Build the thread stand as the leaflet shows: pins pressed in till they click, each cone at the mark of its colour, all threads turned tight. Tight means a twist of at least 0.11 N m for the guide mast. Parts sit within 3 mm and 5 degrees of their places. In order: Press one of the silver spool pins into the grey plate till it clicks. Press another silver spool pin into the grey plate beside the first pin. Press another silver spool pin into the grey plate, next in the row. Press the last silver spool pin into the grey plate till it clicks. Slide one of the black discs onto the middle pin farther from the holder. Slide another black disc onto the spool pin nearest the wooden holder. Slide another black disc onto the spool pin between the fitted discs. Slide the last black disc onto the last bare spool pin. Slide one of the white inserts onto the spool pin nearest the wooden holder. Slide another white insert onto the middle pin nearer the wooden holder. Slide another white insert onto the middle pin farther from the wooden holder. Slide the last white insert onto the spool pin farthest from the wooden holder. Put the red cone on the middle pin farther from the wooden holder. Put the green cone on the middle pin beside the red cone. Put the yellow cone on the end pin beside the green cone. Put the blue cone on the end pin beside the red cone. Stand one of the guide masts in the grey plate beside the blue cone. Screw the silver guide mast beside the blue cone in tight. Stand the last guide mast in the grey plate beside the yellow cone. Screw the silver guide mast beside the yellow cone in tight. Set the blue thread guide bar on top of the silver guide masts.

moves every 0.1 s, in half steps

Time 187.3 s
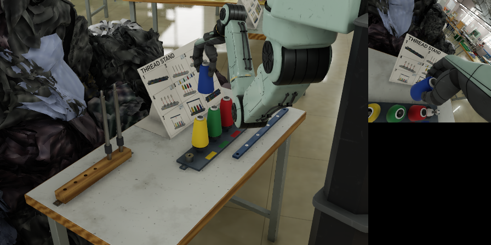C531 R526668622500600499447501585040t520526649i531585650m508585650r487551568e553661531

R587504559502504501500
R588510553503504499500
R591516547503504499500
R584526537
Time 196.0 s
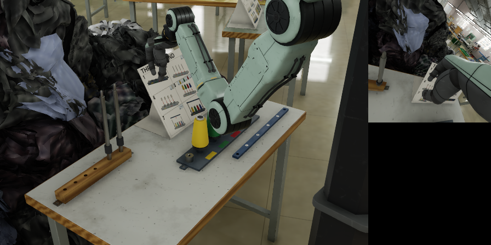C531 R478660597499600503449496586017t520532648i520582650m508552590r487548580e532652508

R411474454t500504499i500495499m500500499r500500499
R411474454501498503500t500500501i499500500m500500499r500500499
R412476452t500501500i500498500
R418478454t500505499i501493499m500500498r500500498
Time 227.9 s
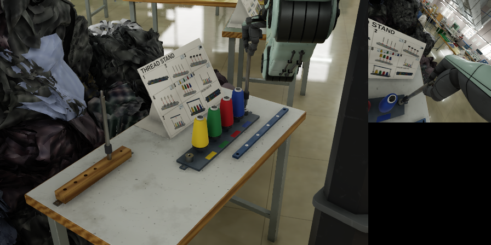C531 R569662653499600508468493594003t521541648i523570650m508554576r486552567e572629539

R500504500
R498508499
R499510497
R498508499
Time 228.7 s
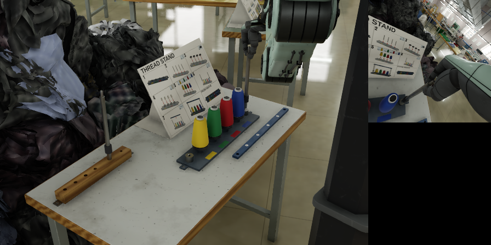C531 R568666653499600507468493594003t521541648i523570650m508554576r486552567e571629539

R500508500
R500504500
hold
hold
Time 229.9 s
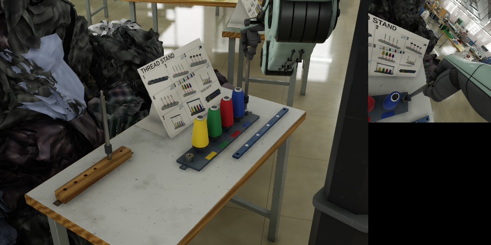C531 R568667653500600501468499595004t520539648i521571649m508554577r486552569e571625542

Rt497496500i503504500m500500503
Rt492499500i509501500m500500503r500500502
Rt488504500i512496500r500500502
Rt489507500i511494500m500500502
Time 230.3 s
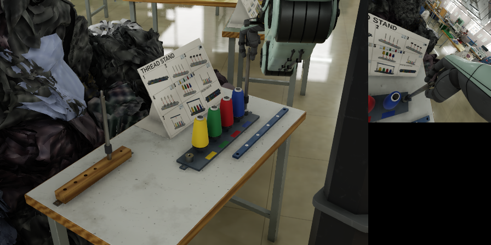C531 R568667653500600501468499595005t510538648i533571650m508554581r486551572e571625541

Rt495508500i504493500r500500502
Rt504510499i498490498m500500502
Rt510512498i494487496
Rt512509499i494490497
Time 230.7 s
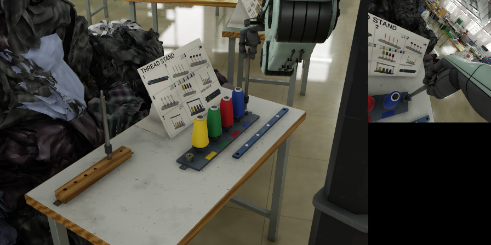C531 R568667653500600501468499595000t509545648i533563649m508554583r486551573e571625541

Rt511508499i495492497r500499501
Rm500500501
Rt512509497i496492496
Rt512510497i495491496
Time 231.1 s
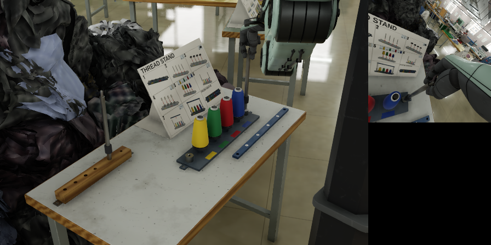C531 R568667653500600501467499595000t512543649i529566650m508554584r486550574e571625541

Rt513511496i495491495
Ri496489495
Rt511514495i497488495
Rt510515495
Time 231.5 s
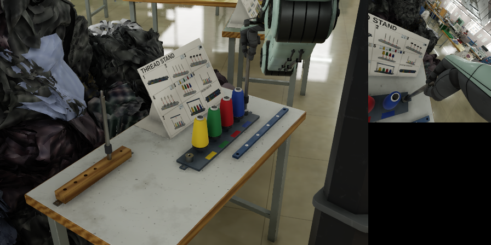C531 R568667653500600501467499595003t518540649i522569650m508554584r486550574e571625542

Rt505500500i499501500
Rt504498500i500503500
Rt502496500i499505500
Rt499497499i500503499
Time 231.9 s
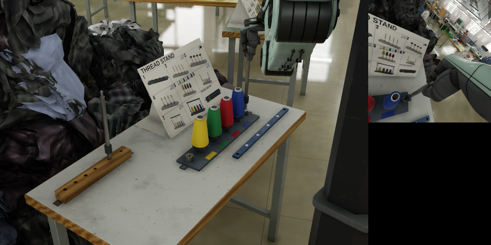C531 R568667653500600501468499595008t522537649i521573650m508554584r486550574e571625541

Rt493499500i506501500
Rt487503500i511497500
R500500500t486506500i512494500
Rt492507500i508493500
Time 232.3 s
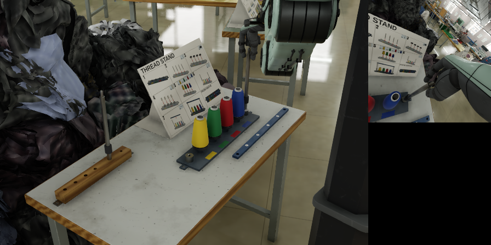C531 R568667653500600501468499595003t508540649i534569650m508554584r486550574e571625541

R500500500t501509499i501492499
Rt508512498i495488497r500500501
Rt510513498i493487496
Rt511508499i495492497
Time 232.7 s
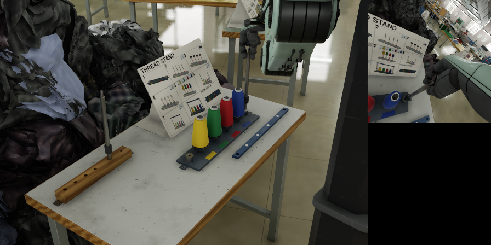C531 R568667653500600501468499595000t509545648i531564650m508554584r486550575e571625542

hold
Rt512509498
Rt513510497i496491496
Rt513511496i495491495
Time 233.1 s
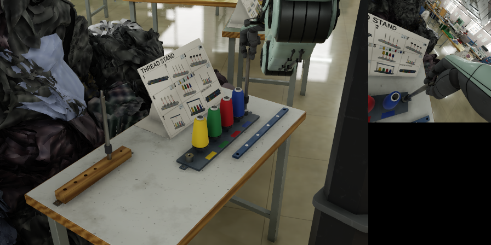C531 R568667653500600501467499595000t512542649i529566650m508554584r486550575e571625542

Rt513512496i495490495
Rt512513495i496489495
hold
Rt509515495
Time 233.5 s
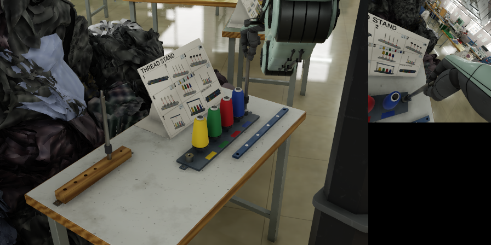C531 R568667653500600501467499595003t519540649i522569650m508554584r486550575e571625542

Rt504499500i499502500
Rt503496500i499505500
Rt501496500
Rt495498500i503502500
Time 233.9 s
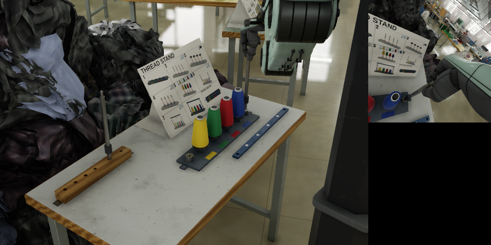C531 R568667653500600501468499595009t522536649i521573650m508554584r486550575e571625542

Rt489501500i509499500
Rt486505500i512495500
Rt489507500i511494500
Rt497508499i504492499
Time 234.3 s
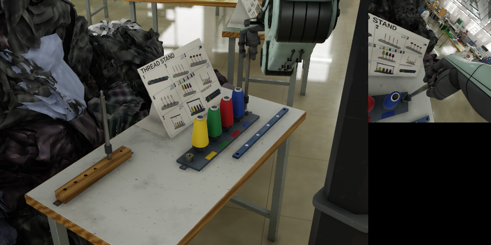C531 R568667653500600501468499595001t507541649i535568650m508554584r486550575e571625542

Rt505511498i497490497
Rt510513498i493487496
Rt512508499i495491497
Ri496492497
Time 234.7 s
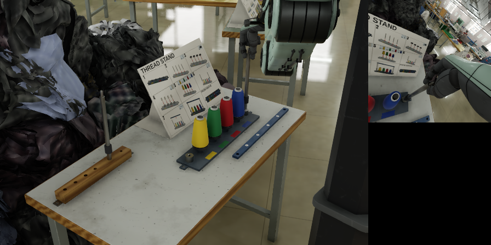C531 R568667653500600501468499595000t509544649i531564649m508554584r486550575e571625541

Rt512508498
Rt512509497i496492496
Rt512510497i495491496
Rt512512496i495490495
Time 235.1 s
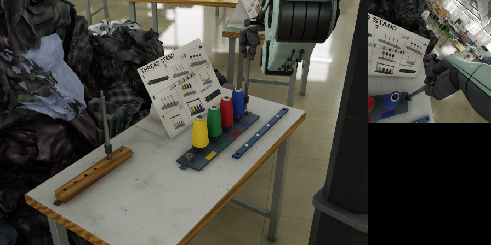C531 R568667653500600501467499595000t513541649i527567650m508554584r486550575e571625542

Rt512513495i496489495
hold
Rt510515495
Rt505500500i498501500
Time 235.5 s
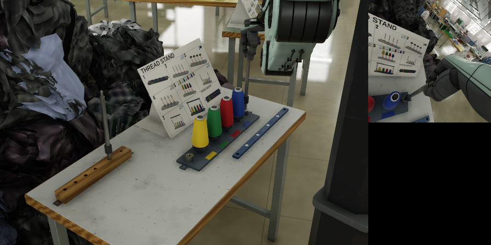C531 R568667653500600501468499595003t519540648i523569650m508554584r486550575e571625542

Rt504497500i498504500
Rt503496500i499505500
Rt498497500i501503500
Rt492500500i507501500
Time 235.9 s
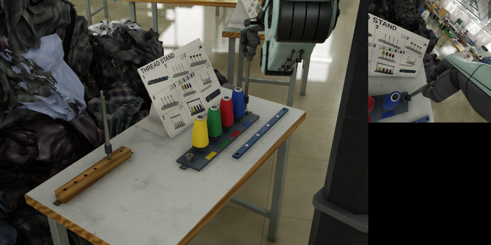C531 R568667653500600501468499595009t521536649i522574650m508554584r486550575e571625542

Rt487504500i512497500
Rt487507500i512494500
Rt493507499i506493499
Rt502509499i499490498
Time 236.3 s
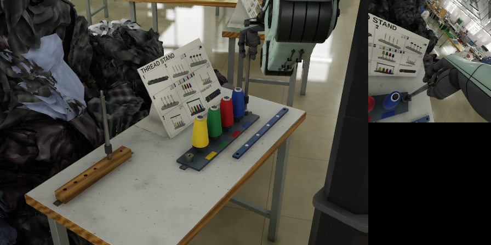C531 R568667653500600501468499595000t507543648i535567649m508554584r486550575e571625542

R500500500t509512498i495487496
Rt511513498i494487496
Rt511508499i495492498
Rt511508498i495492497
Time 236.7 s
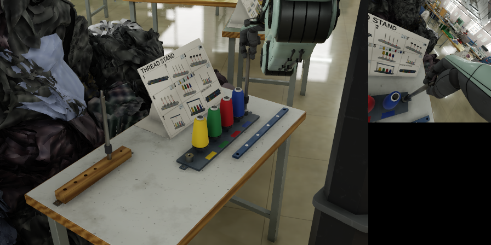C531 R568667653500600501468499595000t510544649i531564650m508554584r486550575e571625542

Rt512509498i496492496
R500502500t513510497i496492496
Rt513511496i496491495
Rt513512495i496490495
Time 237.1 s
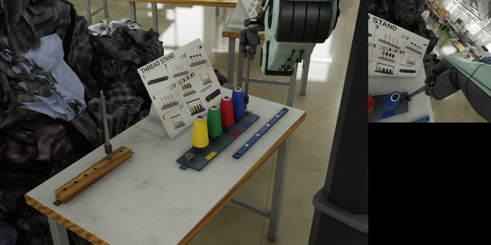C531 R568667653500600501467499595001t514541649i527567650m508554584r486550575e571625542

Ri497489495
Rt510514496i498488496
hold
Rt504499500i498503500
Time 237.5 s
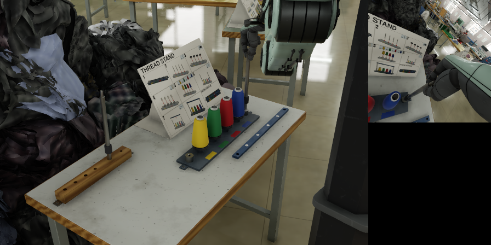C531 R568667653500600501468499595003t520540649i522569650m508554584r486550575e571625542

Rt503496500i499505500
Rt501496500
Rt495498500i505502500
Rt489502500i510498500
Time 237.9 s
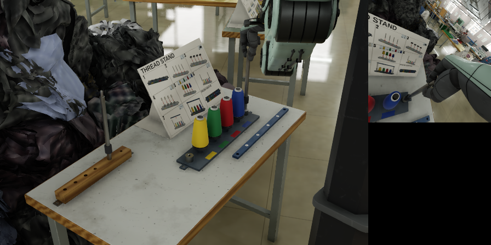C531 R568667653500600501468499595009t519536649i525574650m508554584r486550575e571625541

Rt486506500i512495500
Rt490507500i509493500
Rt498508499i502492499
R500500500t507511498i496489497
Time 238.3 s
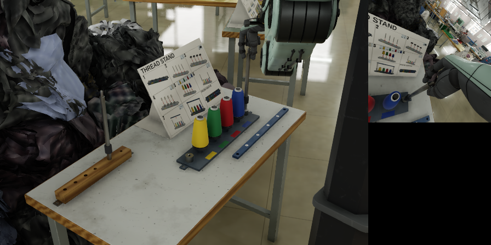C531 R568667653500600501468499595000t508544648i534565649m508554584r486550575e571625541

Rt511513498i494487496
Rt511508499i495492497
Rt511508499
Rt512508498i496492496
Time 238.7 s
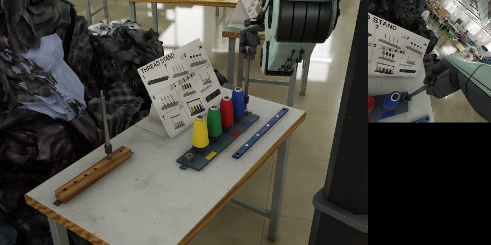C531 R568667653500600501468499595000t510544649i531564650m508554584r486550575e571625541

Rt512509497i496491496
Rt513510496i496491495
Rt513511496i495490495
hold
